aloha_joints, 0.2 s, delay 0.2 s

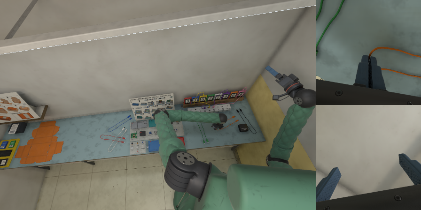R joints 37 6 -12 128 36 -77 -138, 758 -38 738, 75 65 -14, -42 62 66, 110. L joints 47 35 -84 99 51 -77 126, 636 97 61, 0 0 -100, 86 -52 0, 3. Torso joints 933. Base. Camera -2 228 1422, 42 30 -85, 42 -90 -11
[0.813, 0.616, -1.463, 1.736, 0.890, -1.350, 2.193, 0.03, 0.644, 0.109, -0.216, 2.232, 0.633, -1.340, -2.408, 1.00, 0.933, 0.000, 0.000, 0.000]

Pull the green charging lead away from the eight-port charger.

[0.761, 0.640, -1.475, 1.737, 0.844, -1.306, 2.195, 0.03, 0.643, 0.110, -0.215, 2.231, 0.634, -1.340, -2.409, 1.00, 0.933, 0.000, 0.000, 0.000]
